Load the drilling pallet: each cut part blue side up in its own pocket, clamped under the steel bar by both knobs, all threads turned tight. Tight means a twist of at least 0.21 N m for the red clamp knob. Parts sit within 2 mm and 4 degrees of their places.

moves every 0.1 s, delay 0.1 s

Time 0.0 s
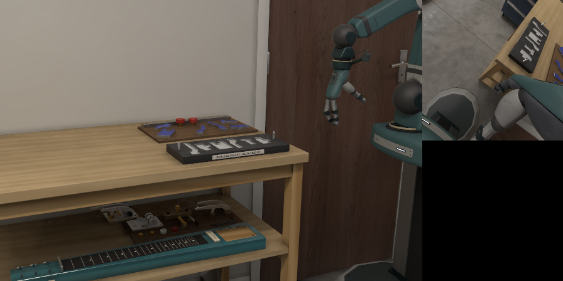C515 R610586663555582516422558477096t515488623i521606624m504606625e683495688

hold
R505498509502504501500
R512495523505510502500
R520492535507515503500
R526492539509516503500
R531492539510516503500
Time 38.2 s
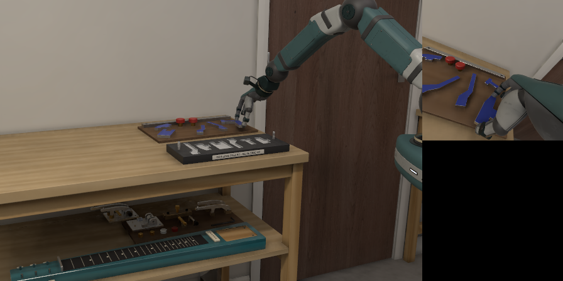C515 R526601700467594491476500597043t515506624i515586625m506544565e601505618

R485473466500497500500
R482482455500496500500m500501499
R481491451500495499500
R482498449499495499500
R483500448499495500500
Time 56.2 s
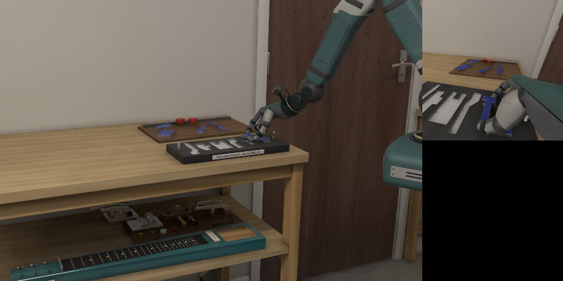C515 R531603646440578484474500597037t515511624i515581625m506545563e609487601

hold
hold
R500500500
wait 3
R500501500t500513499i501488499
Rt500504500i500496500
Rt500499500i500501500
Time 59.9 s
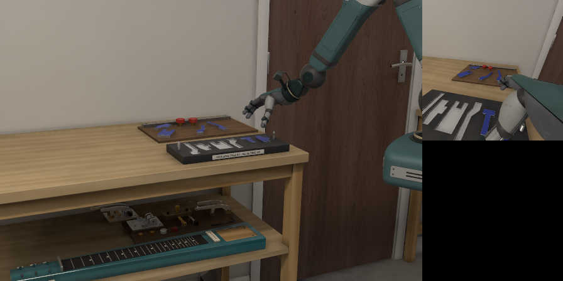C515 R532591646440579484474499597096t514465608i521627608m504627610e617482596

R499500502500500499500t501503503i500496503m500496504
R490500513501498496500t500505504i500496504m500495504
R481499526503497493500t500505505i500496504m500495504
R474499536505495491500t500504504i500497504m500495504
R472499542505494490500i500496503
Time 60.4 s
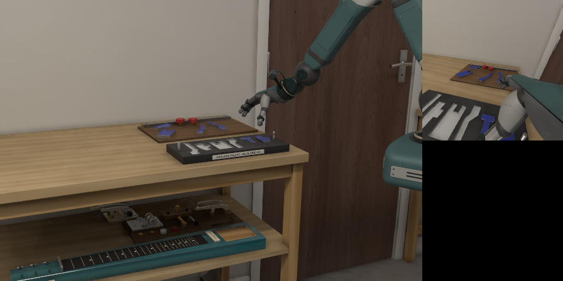C515 R527591653446583484471499596096t515469611i521625611m504625612e612485600

R472499545506493489500t500502501
R473499546506493489500i500497501m500499500
R475499547506492490500i500499501
R476498548507492490500i500499500m500499500
R477499548507491491500t500505503i500496502m500497501
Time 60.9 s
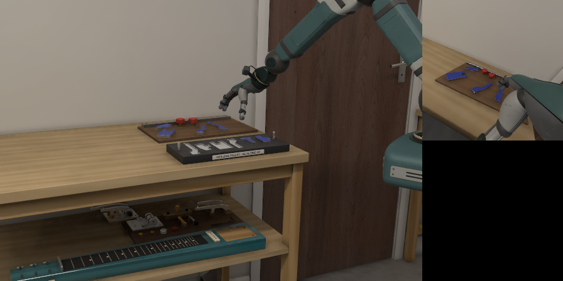C515 R514591676466593487458497591096t515471613i521621614m504622615e602496612

R479500548508491491500t500510505i500493503m500495502
R480502548508490491500t500509505
R482504547508491492500t500496498i500504499m500503500
R487511537506493494500
R492517525505495497500m500504499
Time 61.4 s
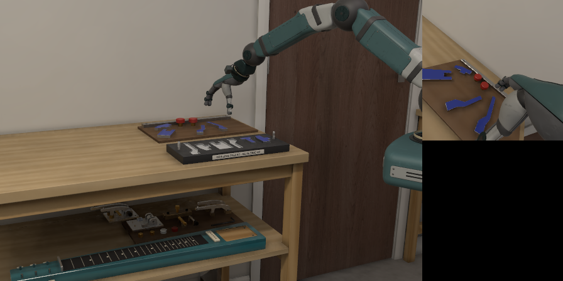C515 R505593701484599494443496582096t515477616i521618616m504619616e592515626

R496513512t500497498
R498505504501499500500
hold
hold
hold
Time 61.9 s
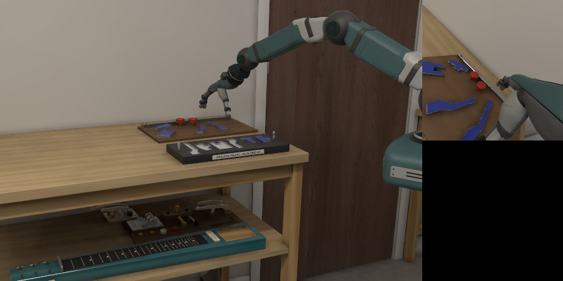C515 R503597705487599497440495580096t515472614i521621614m504622616e591519628

R501500501
hold
R501500500
hold
hold
hold
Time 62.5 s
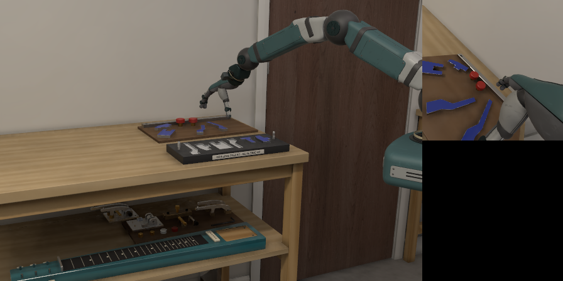C515 R504597705487599497440494580096t515472614i521621614m504622616e591519628

R500510500
R500520499
R500524499
R500520500
R501516501
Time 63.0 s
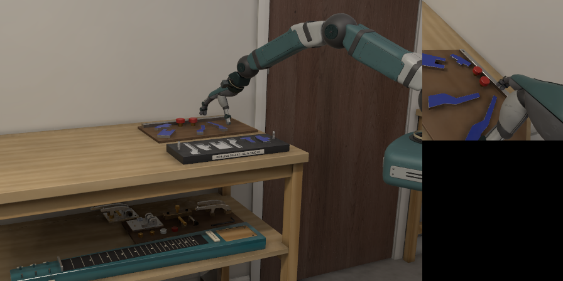C515 R503605705487599497440495580096t515472614i521621614m504622616e590522629

R501512501
R500506500
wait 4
R500500500
hold
R500500499
hold
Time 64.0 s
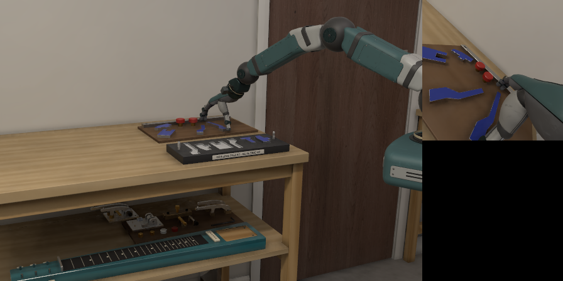C515 R504609705487599497440494580096t515472614i521621614m504622616e589524629

hold
hold
Rt500507505i500487509m500488508
Rt500512507
Ri500485509m500488508
Ri500483505m500487504
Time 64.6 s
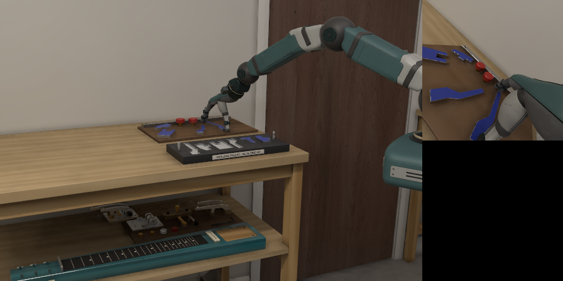C515 R504609705486599497440494580096t515479619i521610623m504612623e589524629

Rt500496498i500485503m500499500
Rt500492495i500488501m500500499
hold
R499500499i500493499
Rt500503501i500503500m500499501
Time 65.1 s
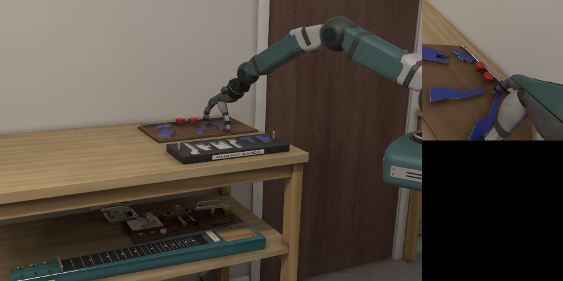C515 R503609704486599497440494580096t515472614i521591626m504612623e589524629

Rt500507503i500501500m500497501
hold
R501500501
hold
Rm500498500
R500500500499502501500
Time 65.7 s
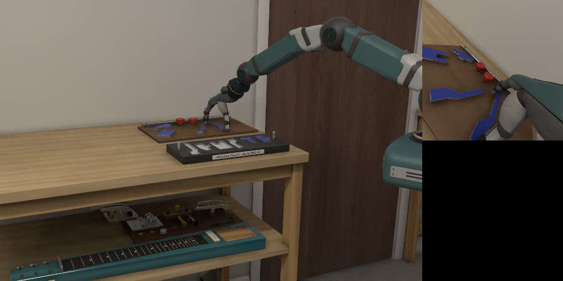C515 R503609705486599497440494580096t515478617i521592626m504611623e589524629

R500500501498505504500
R501499501497507505500
R501499501497507506500
R501499501497506505500
R500500500
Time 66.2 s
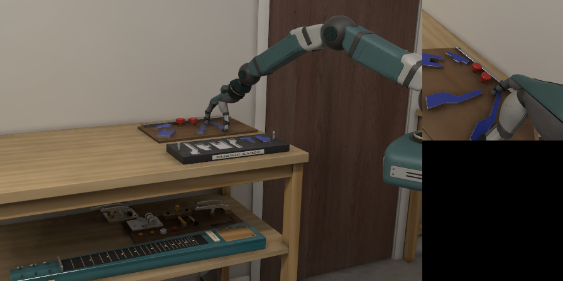C515 R503609705479598495448494585096t515478617i521592626m504611623e590522629

hold
hold
hold
Rt500505503i500497501m500495501
R500499500t500513505i500491501m500492502
R500499501499500499500t500517506i500488501m500491502
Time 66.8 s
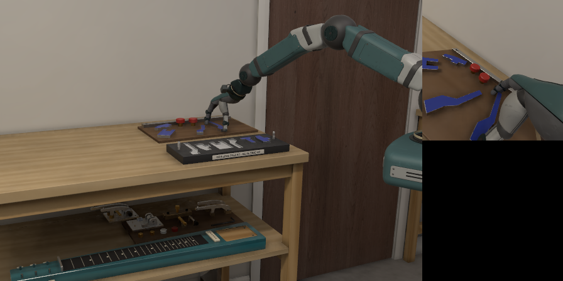C515 R503608705478597494450494586096t515479618i521589627m504610623e590522629

R500500500
R500500500t499512504m501488502
R500500499499500500500t499512504m501486502
hold
hold
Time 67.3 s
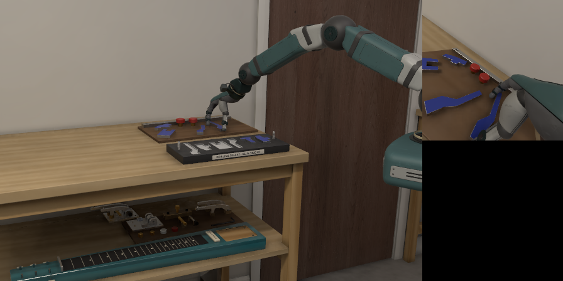C515 R503608705478597493450496587096t515482619i521581627m504612623e590523629

R500500500500500500500t499515505i500496499m501482504
hold
hold
hold
R500495500t497512502m501480503
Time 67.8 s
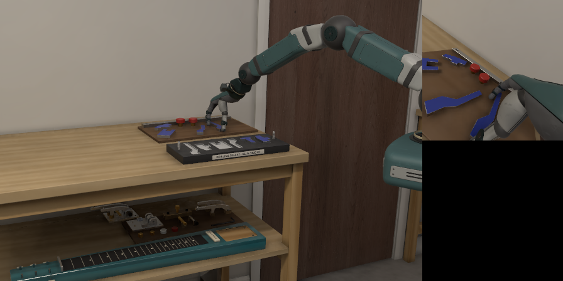C515 R503608705479597493450496587095t517485622i521577626m504614624e590523629

R500487501
R503475501t495509501m501481503
R509468503500501500500
R523467507500503500500
R538472511500505500500t496507501m501478504
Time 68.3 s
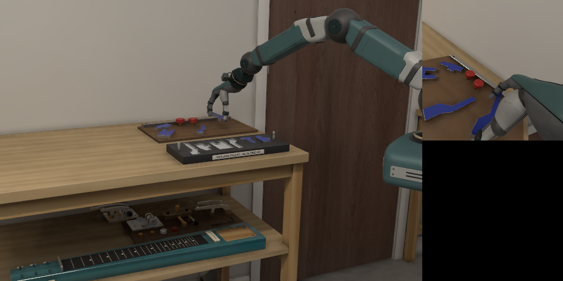C515 R507596706478597493452495588094t516486622i521577626m504616624e594515627

R549482513500506500500
R554491513500507499500t496507500m501477503
R555497510500507499500
R555499509500507499500m501476503
R556500507500507499500
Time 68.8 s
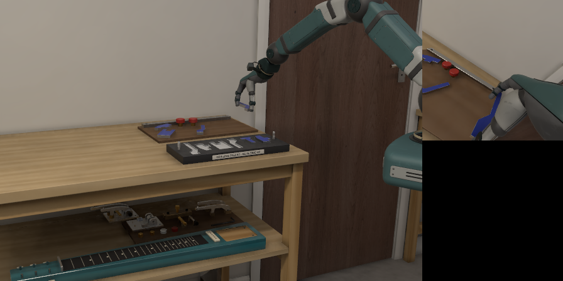C515 R534591710478597496463495593095t515485621i521577626m504614624e607501625

R557500506500508499500
R557500503500508499500
R558500502500508499500
R558500499500508499500
R558500497500508499500
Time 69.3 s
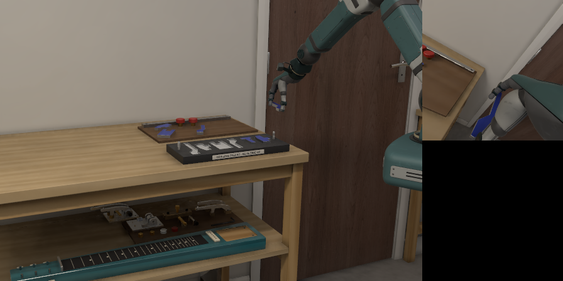C515 R563591711478598500476495597095t515485621i521577626m504614624e620492620

R558500495500508499500
R557500493500508499500
R557500490499508499500
R556500487499508498500
R555499485500508499500
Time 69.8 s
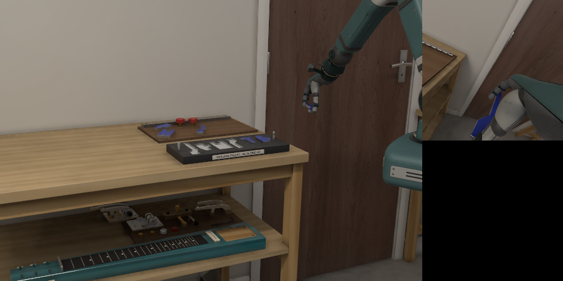C515 R592591705479598503490495599095t515485621i521577626m504614624e631484612

R554500483500508499500
R554500480500509499500
R552500478499509499500t498508502
R547499479499508499500
R538500481500507499500
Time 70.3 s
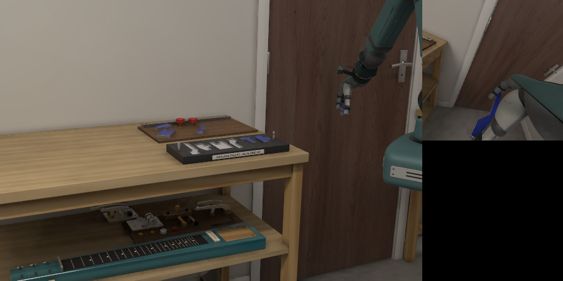C515 R617591694481598506506495600096t515484621i521577626m504613624e640479601

R523500488500504499500
R510500496
hold
hold
hold
